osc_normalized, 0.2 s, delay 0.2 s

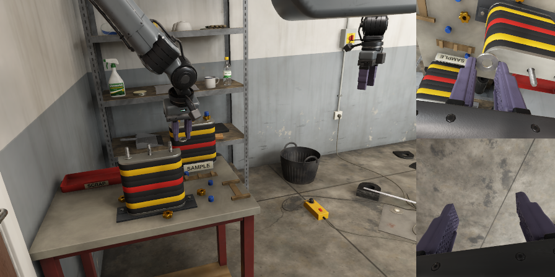R 360 -300 348, 0 0 -100, 65 -76 0, 76. L 159 394 276, 34 8 -94, -23 97 0, 26. Base. Camera -668 358 573, 93 -5 -36, -7 -100 -5

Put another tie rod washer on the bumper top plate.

[0.000, 0.000, 0.000, 0.000, 0.000, 0.000, -0.61, 0.095, 0.247, -0.039, -0.012, 0.057, -0.002, 0.97, 0.000, 0.000, 0.000]
